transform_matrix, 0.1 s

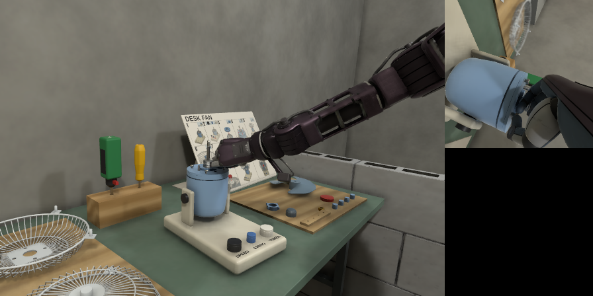R 629 -274 172, 75 -43 -49, 50 87 0, 0, tips 14 30 90, 15 47 91, 5 37 59, -8 34 53, -18 33 48. Base. Camera 157 279 363, 64 -74 -20, -75 -66 4
matrix: -0.428 0.497 0.755 0.629 0.246 0.868 -0.432 -0.274 -0.870 0.001 -0.494 0.172; gripper: 0.000; thumb: 0.014 0.030 0.090; index: 0.015 0.047 0.091; middle: 0.005 0.037 0.059; ring: -0.008 0.034 0.053; little: -0.018 0.033 0.048
base: 0.000 0.000 0.000

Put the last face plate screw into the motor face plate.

thumb: 0.014 0.029 0.090; index: 0.015 0.048 0.091; ring: -0.008 0.034 0.054
